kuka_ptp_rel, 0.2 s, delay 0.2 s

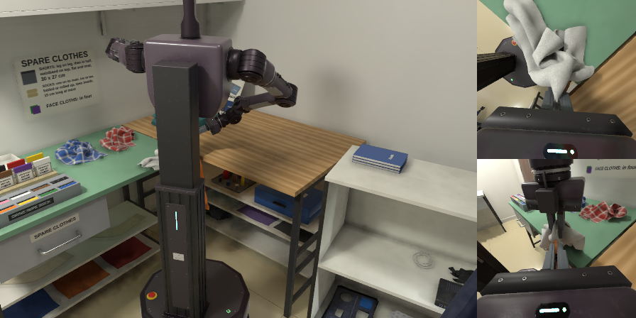R joints 54 25 -90 80 -43 37 22, 349 103 932, -45 82 -35, 88 48 0, 3. L joints 87 47 -121 125 -63 -20 84, 314 173 913, 0 0 -100, 98 18 0, 9. Torso joints 839. Base. Camera -1353 -512 1661, 88 20 -43, 23 -97 2

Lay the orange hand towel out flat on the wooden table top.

R: PTP_REL {A1 -0.07, A2 0.14, A3 0.01, A4 0.20, A5 0.04, A6 -0.08, A7 0.00}
R: GRIP(3.5)
L: GRIP(5.0)
